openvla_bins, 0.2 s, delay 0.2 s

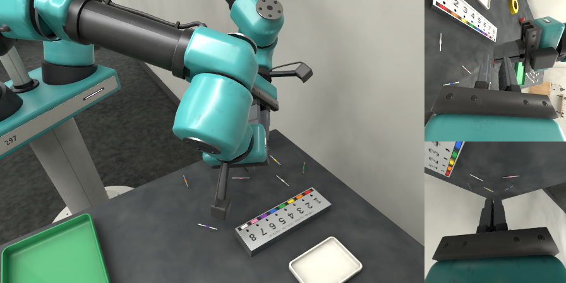R 64 35 528, 34 34 88, -94 9 33, 2. L 82 -22 551, -2 94 -34, -67 -27 -69, 17. Camera 467, -6 -77 -64

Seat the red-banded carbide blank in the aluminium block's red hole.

128 128 128 128 128 128 0 128 131 127 128 128 128 47
